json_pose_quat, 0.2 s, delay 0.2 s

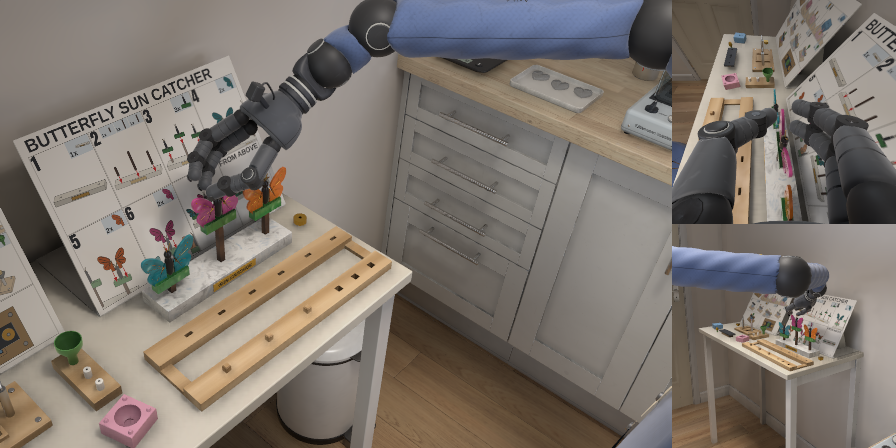R 849 166 200, -8 83 -55, 99 13 5, 17, tips 0 -20 177, 15 19 178, -15 19 178. Base. Camera 10 489 844, 65 -43 -63, -52 -85 6
{"arm": {"position": [0.849, 0.166, 0.200], "rotation": [0.342, -0.570, -0.670, -0.331], "gripper": 0.017, "thumb": [0.000, -0.020, 0.177], "index": [0.015, 0.019, 0.178], "middle": [-0.015, 0.019, 0.178]}, "base": [0.000, 0.000, 0.000]}

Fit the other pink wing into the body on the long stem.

{"arm": {"position": [0.810, 0.148, 0.255], "rotation": [0.227, -0.625, -0.635, -0.393], "gripper": 0.018, "thumb": [0.000, -0.021, 0.177], "index": [0.015, 0.020, 0.178]}}
